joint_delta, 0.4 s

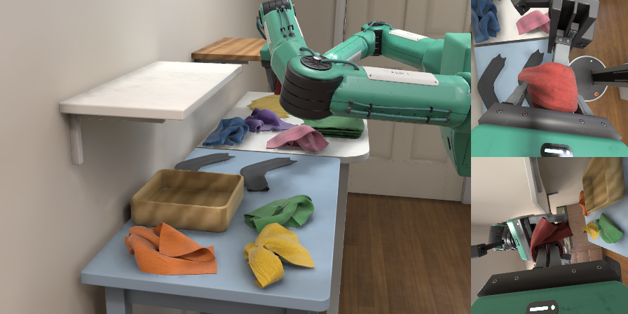R joints 101 57 -106 126 -107 -12 -72, 524 -46 1079, 31 95 4, -1 4 -100, 4. L joints 96 22 -75 96 110 -85 -31, 533 -37 1052, -13 -40 -91, -95 30 0, 80. Torso joints 535. Base. Camera 376 1408 1328, 19 -93 -31, -98 -21 1

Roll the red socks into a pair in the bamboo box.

R500500500500500500499497 L499503501509500501506480 B500500500
